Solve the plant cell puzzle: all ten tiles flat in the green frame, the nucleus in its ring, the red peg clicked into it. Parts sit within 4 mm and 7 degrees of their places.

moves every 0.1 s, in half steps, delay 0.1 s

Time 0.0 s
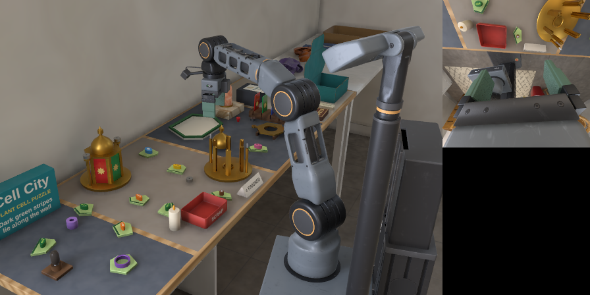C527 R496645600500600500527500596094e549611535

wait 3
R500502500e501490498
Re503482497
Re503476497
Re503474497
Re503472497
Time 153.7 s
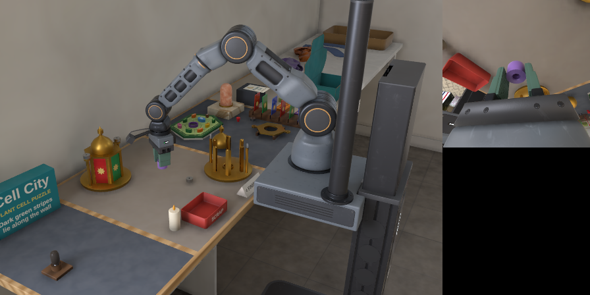C527 R452696606500600500452500588033e515590593

hold
hold
B502500497
B512500486
B526499469
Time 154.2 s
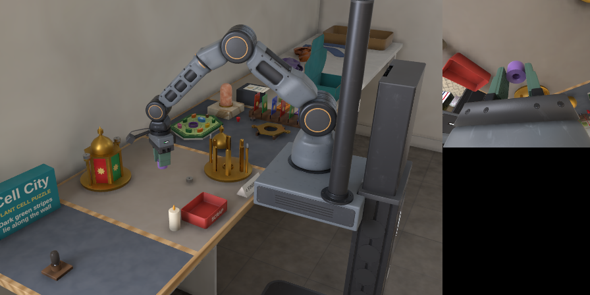C527 R452696607500600500452500588033e514590594

R496502505 B540498451
R498502506 B550497440
B555497436
R500502503 B554497438
R502500501 B548497444
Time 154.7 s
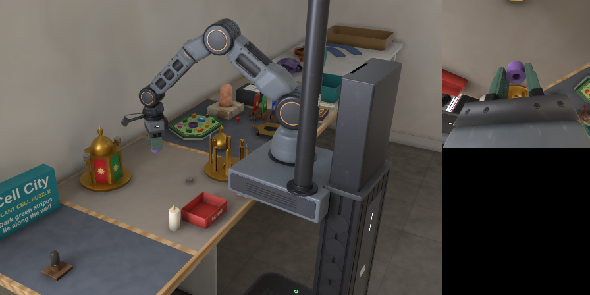C527 R441696642500600500469500595033e501590618

B538498456
B524499474
R501498496
R501498493
hold
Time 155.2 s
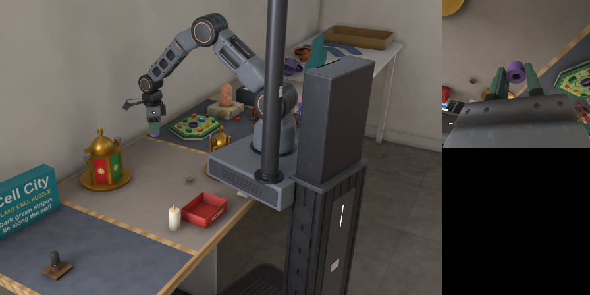C527 R437696671500600499482501598033e493590638

hold
hold
hold
R512494526500506500500 B500500500
R525492556500512500500
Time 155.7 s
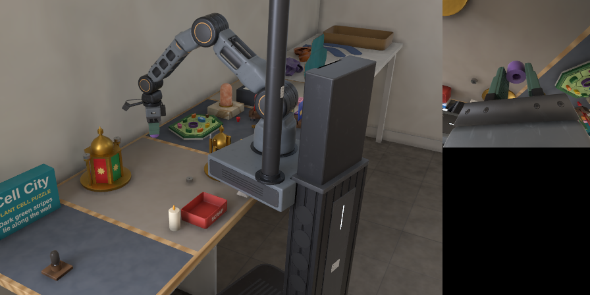C527 R437696669500600500482500598033e493590637

R540494585500518500500
R548500600500522500500
R551504608500524500500
R553506610500526500500
R553510610501526498500
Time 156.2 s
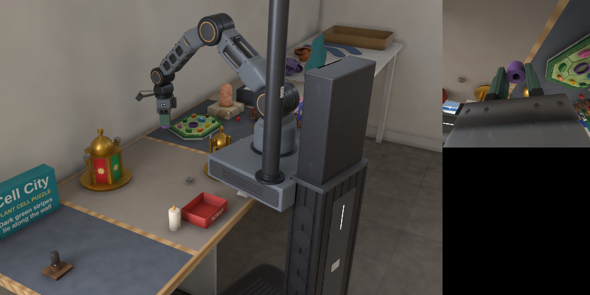C527 R448695691500600499498501600033e498592648

R551512608501524498500
R550514610502524501500
R551514608502524501500
R550518607501524498500
R548524603501522498500
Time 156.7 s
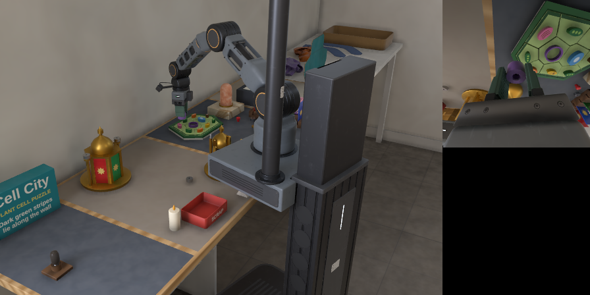C527 R462698720500600499522501598033e505603663

R538536584500518500500
R528544559502514501500
R513546530
R502542510
R498526499
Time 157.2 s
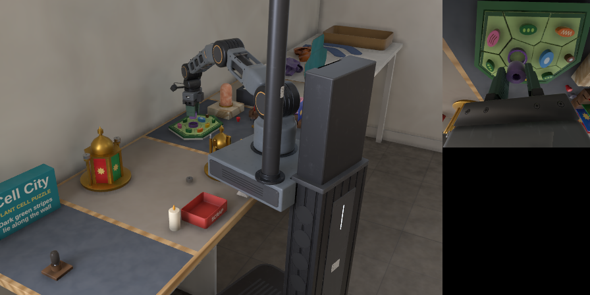C527 R471708739500600500536500593033e508620674

R498508499
hold
hold
R502508501
R502514501
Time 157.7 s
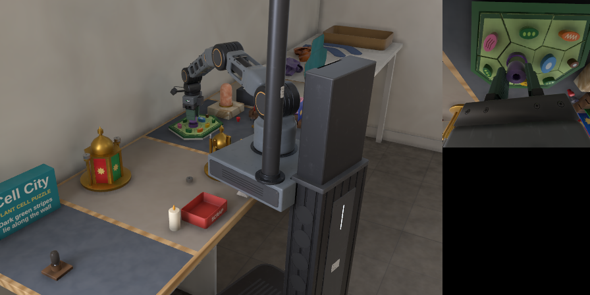C527 R471711739500600500535500594033e508622674

R502518501
R500518500
R500518500
R498516499
R498512499
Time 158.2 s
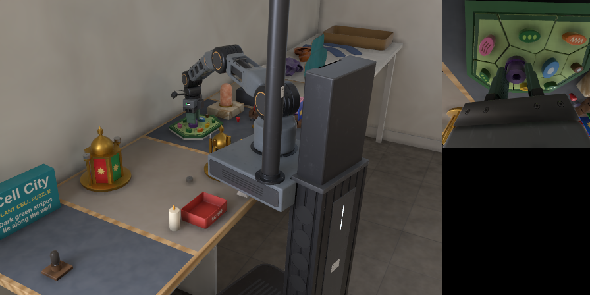C527 R471716740500600500535500594033e508625675

hold
hold
R501500498500500500513
hold
R500500500
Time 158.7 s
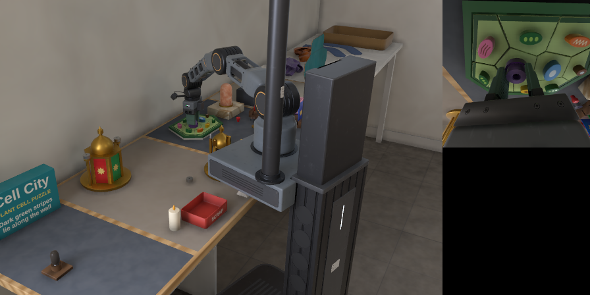C527 R471717740500600500535500594033e508626675

hold
hold
hold
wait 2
R500476500
R506450500
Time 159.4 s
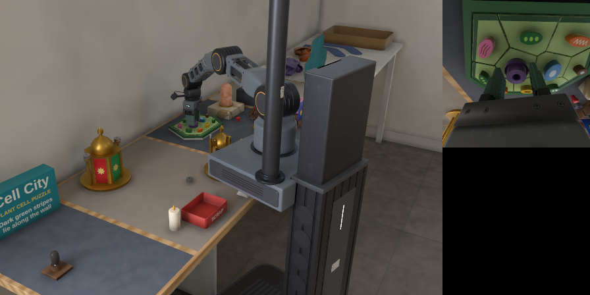C527 R471717740500600500535500594046e508626675

R533426499
R564422500
R594438508
R615464518498502499500
R623482533
